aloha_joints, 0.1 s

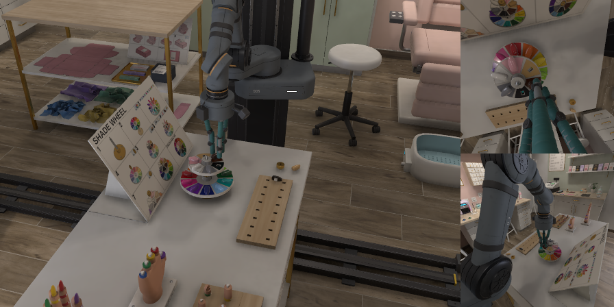R joints 44 -35 24 108 -15 58 50, 510 -161 128, -1 1 -100, -97 -26 1, 19. Torso joints 703. Base. Camera 1769 -140 985, -82 1 -57, 1 100 1
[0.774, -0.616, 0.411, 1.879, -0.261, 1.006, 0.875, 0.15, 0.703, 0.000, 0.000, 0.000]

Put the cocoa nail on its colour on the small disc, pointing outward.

[0.780, -0.615, 0.411, 1.888, -0.262, 0.987, 0.880, 0.00, 0.703, 0.000, 0.000, 0.000]
